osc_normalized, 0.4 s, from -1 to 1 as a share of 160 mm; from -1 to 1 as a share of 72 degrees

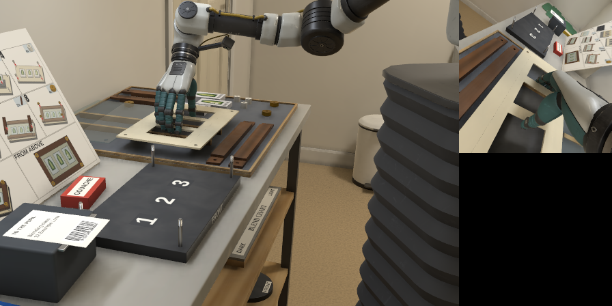R 433 -484 42, -6 3 -100, 51 86 0, 95, tips 15 -7 124, 21 102 125, 4 102 125, -13 102 122, -28 98 106. Base. Camera 649 740 434, -24 -90 -35, -97 25 3

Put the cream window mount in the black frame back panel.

[0.061, 0.225, 0.327, 0.000, 0.000, 0.000, -0.66, 0.000, 0.000, 0.000, 0.000, 0.000, 0.000, 0.000, 0.000, 0.000, 0.000, 0.000, 0.000, 0.000, 0.000, 0.000, 0.000, 0.000, 0.000]
